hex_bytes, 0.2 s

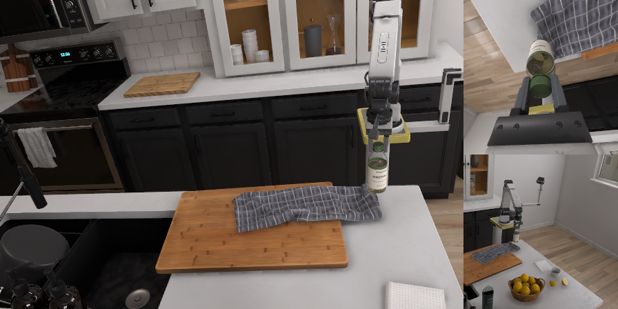R 344 610 997, 0 100 0, -95 0 32, 29. Camera 819, -8 49 87, 99 16 0

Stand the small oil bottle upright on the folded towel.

8749CF75A804800915B1A
